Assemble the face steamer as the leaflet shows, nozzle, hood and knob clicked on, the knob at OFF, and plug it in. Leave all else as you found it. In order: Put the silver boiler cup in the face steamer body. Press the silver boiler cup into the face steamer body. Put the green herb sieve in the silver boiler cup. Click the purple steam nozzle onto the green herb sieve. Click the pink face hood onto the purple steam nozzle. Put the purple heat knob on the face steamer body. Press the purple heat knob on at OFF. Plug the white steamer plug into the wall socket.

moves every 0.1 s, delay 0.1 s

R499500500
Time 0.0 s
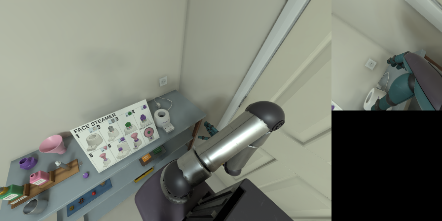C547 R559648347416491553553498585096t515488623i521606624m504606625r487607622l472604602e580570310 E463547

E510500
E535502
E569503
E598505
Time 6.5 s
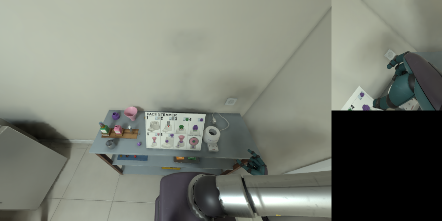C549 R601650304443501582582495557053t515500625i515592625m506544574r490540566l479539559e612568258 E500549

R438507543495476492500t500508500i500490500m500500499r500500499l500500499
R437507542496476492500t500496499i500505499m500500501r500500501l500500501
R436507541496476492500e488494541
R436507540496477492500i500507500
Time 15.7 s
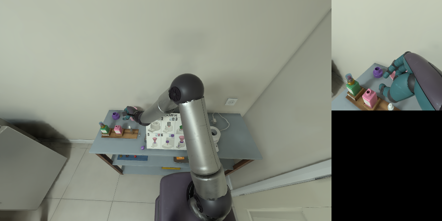C549 R431652372430572503483479596009t515530624i516564625m506543571r490540563l479539557e518553315 E500549

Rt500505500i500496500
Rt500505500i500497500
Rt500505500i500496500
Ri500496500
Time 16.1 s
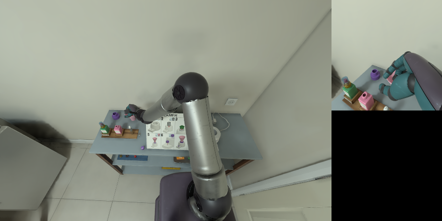C549 R433651374430571504483479596004t515533624i516561625m506544574r490540566l479539560e520552315 E500549

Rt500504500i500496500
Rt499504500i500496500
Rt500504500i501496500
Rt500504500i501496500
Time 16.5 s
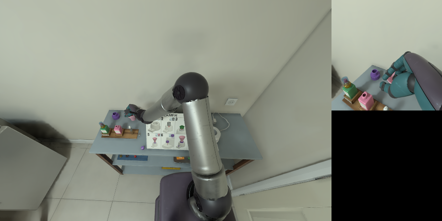C549 R433651374430571504483479596000t515538624i516556625m506544574r490540566l479539560e520552315 E500549

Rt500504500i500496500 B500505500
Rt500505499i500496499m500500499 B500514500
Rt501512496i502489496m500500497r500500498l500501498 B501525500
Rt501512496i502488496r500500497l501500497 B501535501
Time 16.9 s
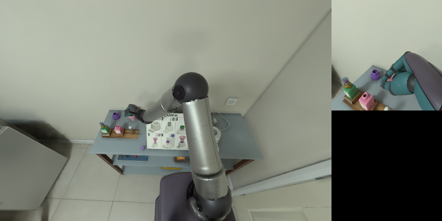C549 R433651374430571504483479596000t515541625i516554626m506544574r490540566l479539560e519552315 E500549

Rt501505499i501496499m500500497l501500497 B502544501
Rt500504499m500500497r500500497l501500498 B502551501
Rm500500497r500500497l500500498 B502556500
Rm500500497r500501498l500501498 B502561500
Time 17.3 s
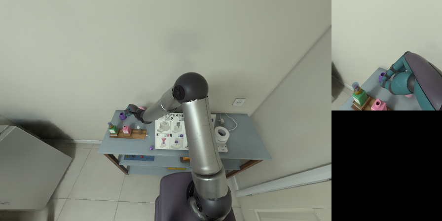C549 R433651374430571504483479596000t515542625i517553626m506544571r490540563l479539556e519552315 E500549

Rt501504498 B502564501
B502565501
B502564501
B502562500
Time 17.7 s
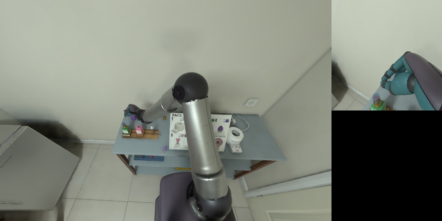C549 R433651374430571504483479596000t515542624i517553626m506544568r490541561l479540555e517552315 E500549

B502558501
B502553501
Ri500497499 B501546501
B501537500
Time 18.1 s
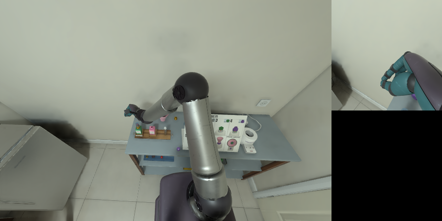C549 R434651374430571504483479596000t515542624i517553626m506544568r490541561l479540555e521552315 E500549

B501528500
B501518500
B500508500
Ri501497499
